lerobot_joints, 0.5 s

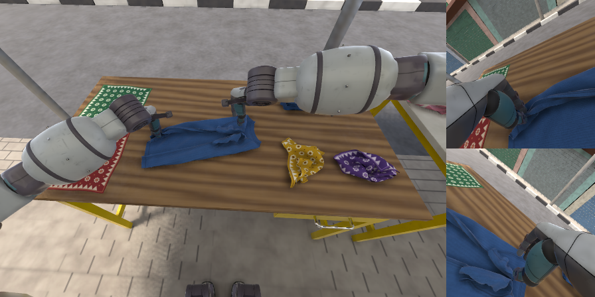R joints 112 42 -105 117 43 -64 78, 690 -61 901, 0 0 -100, 98 19 0, 30, tips 21 33 153, 30 83 154, 6 83 155. L joints 56 52 -45 118 24 -85 68, 673 280 831, 0 0 -100, -94 -34 0, 0, tips 21 -46 155, 30 -65 156, 6 -63 156. Torso joints 460. Base. Head 0 56. Camera 197 0 1407, 56 0 -83, 0 -100 0
{"right_j1.pos": 112.2, "right_j2.pos": 42.3, "right_j3.pos": -104.9, "right_j4.pos": 116.9, "right_j5.pos": 42.8, "right_j6.pos": -64.3, "right_j7.pos": 78.5, "right_grip.pos": 25, "right_thumb_x.pos": 20.8, "right_thumb_y.pos": 33.1, "right_thumb_z.pos": 153.1, "right_index_x.pos": 29.9, "right_index_y.pos": 83.1, "right_index_z.pos": 154.3, "right_middle_x.pos": 5.7, "right_middle_y.pos": 83.2, "right_middle_z.pos": 154.6, "left_j1.pos": 55.7, "left_j2.pos": 52.3, "left_j3.pos": -44.7, "left_j4.pos": 118.2, "left_j5.pos": 23.6, "left_j6.pos": -84.6, "left_j7.pos": 68.4, "left_grip.pos": 0, "left_thumb_x.pos": 21.3, "left_thumb_y.pos": -46.0, "left_thumb_z.pos": 154.6, "left_index_x.pos": 30.3, "left_index_y.pos": -64.8, "left_index_z.pos": 155.5, "left_middle_x.pos": 5.6, "left_middle_y.pos": -62.9, "left_middle_z.pos": 155.7, "t1.pos": 460.4, "forward.pos": 0.0, "left.pos": 0.0, "turn_left.pos": 0.0, "pan.pos": -0.1, "tilt.pos": 56.0}

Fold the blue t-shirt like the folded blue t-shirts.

{"right_j1.pos": 112.2, "right_j2.pos": 42.3, "right_j3.pos": -104.9, "right_j4.pos": 116.9, "right_j5.pos": 42.8, "right_j6.pos": -64.3, "right_j7.pos": 78.5, "right_grip.pos": 25, "right_thumb_x.pos": 21.0, "right_thumb_y.pos": 32.8, "right_thumb_z.pos": 153.2, "right_index_x.pos": 29.9, "right_index_y.pos": 83.2, "right_index_z.pos": 154.3, "right_middle_x.pos": 5.7, "right_middle_y.pos": 83.3, "right_middle_z.pos": 154.6, "left_j1.pos": 56.3, "left_j2.pos": 53.1, "left_j3.pos": -44.5, "left_j4.pos": 118.2, "left_j5.pos": 25.4, "left_j6.pos": -82.8, "left_j7.pos": 65.7, "left_grip.pos": 0, "left_thumb_x.pos": 24.2, "left_thumb_y.pos": -78.6, "left_thumb_z.pos": 141.8, "left_index_x.pos": 28.2, "left_index_y.pos": -41.9, "left_index_z.pos": 146.6, "left_middle_x.pos": 6.6, "left_middle_y.pos": -51.8, "left_middle_z.pos": 149.7, "t1.pos": 460.4, "forward.pos": 0.1, "left.pos": 0.0, "turn_left.pos": 0.0, "pan.pos": -0.1, "tilt.pos": 56.0}
